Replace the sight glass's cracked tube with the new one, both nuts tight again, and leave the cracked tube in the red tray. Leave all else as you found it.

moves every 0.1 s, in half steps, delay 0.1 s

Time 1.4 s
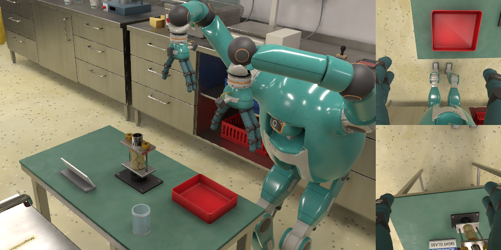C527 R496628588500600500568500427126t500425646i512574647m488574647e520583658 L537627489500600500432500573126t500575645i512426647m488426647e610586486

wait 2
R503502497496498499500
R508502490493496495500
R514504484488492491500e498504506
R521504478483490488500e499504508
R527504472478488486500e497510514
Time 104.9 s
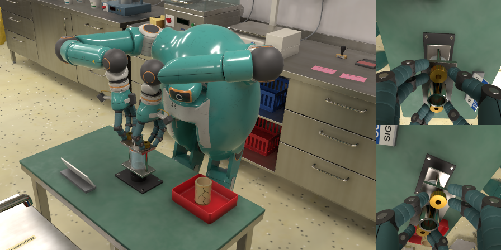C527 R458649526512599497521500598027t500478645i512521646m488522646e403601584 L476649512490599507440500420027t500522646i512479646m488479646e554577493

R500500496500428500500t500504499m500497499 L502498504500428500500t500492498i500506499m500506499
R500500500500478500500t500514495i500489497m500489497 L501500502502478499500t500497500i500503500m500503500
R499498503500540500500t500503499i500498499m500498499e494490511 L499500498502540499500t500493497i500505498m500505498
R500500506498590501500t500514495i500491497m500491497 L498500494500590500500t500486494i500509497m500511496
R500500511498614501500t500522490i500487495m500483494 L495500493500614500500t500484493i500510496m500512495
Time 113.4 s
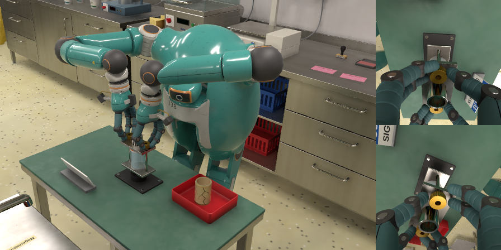C527 R458649526512599499511500599027t500477645i512521646m488521646e403601583 L476649512489599506450500414017t500520644i512493643m488479646e554575493

R502500495500428500500t500504499i500497500m500498500 L500500506500428500500t500494499i500495502m500506499
R499502498500478500500t500515495i500489497m500489497 L501502502502476499500t500485495i500503499m500512496
R499500503500540500500t500504499i500498499m500498500 L498500496502540499500t500498500i500500501m500501500
R499500509500590500500t500512495i500492497m500492497 L498500494500590500500t500493497i500504499m500507498
R500500511498614501500t500517492i500490496m500487495 L496500495500614500500t500489496i500506498m500510497
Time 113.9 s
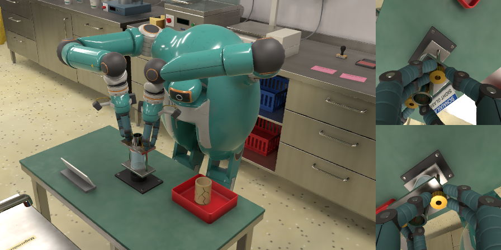C527 R458649525512599503480500598017t500482645i512514645m488518646e405601581 L476649512488599503478500403014t500517644i512491644m488482646e554574494

R502500510500618500500t500514494i500493497m500489496e486484519 L496500495500618500500t500495498i500502499m500506498
R505498511500618500500t500514495i500495499m500488497 L494500496501620502500t500499500i500498501m500504499
R506498510500618500500t500512496i500499501m500489497 L493500499501620502500m500503499
R508498508500618500500t500510497i500501501m500490497 L493500499500618500500t500500501i500496502m500502500e468518502
R509500505500612500500t500507498m500493498 L492500501500610500500t500499500i500498501
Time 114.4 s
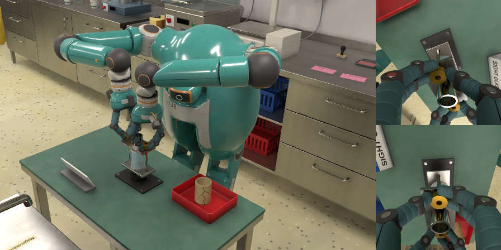C527 R458649527508599490576500565011t500484644i512507643m488518646e401599586 L475649511496599512404500473015t500518645i512491645m488482646e550582492

R508500503500574500500t500502499i500501500m500498499 L496500502500574500500t500499500i500501500m500501500
R503500503500522500500t500499500m500501500 L500500500498524501500t500500499i500501499m500499500
R498500501500458500500t500498500i500502500m500502500 L504500498498460501500t500502499i500499499m500498499
R495500498502410499500t500497500i500503500m500503500 L506500500500410500500t500503499i500497499m500496499
R494500496502388499500 L510500502500386500500i500497500m500497500e532476499
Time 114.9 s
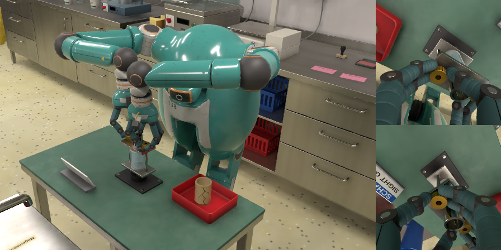C527 R459649528504599488596500529015t500482645i512508643m488520646e402597585 L474649511502599512401500514017t500520645i512490645m488481646e547584492

R495500493500382500500t500499499m500501500 L508500503500382500500t500501500i500496500m500499500e529470503
R495500493500380500500i500502500m500499500 L506498504500380500500t500500501i500492502
R497500493500380500500m500499500 L507500506500380500500t500501501i500492502
R499500492499382498500e512506482 L505500507500382500500m500500501
R501500491499388498500t500498501i500506503m500497500e515502479 L503500507500390500500t500497501i500500501m500503501
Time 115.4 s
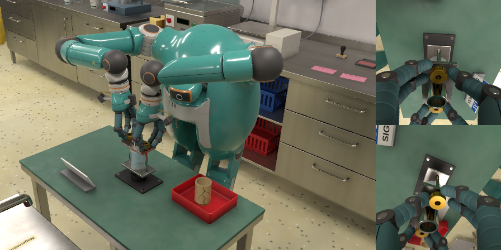C527 R458649526512599498521500598020t500479644i512511643m488521646e403601584 L476649512490599507441500419025t500522645i512482646m488479646e553577493

R500500496500426500500t500505499i500501502m500495499 L502500506500426500500t500496499i500503500m500502500
R499498498498478501500t500517494i500491498m500486496 L501498502500476500500t500485494i500512496m500511496
R499498503498542501500t500529486i500480492m500479491 L498500496502540499500t500495499i500503499m500504499
R499500507500590500500t500522490i500486494m500483493 L498500494502592499500t500489496i500507497m500509497
R500500511500614500500t500516493i500496499m500486495 L496498495500614500500t500487495i500506498m500513496e494526492
